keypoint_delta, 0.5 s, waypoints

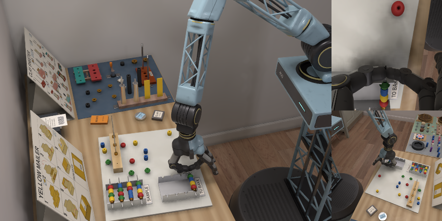R 90 1191 1100, 7 100 0, 98 -7 18, 0, tips 0 -12 158, 30 101 174, 0 7 160, -30 94 176. Camera 1228, 0 63 77, 100 0 0

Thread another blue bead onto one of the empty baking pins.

R500500500485502497515499503t500491500i500519486m500511500r500522487
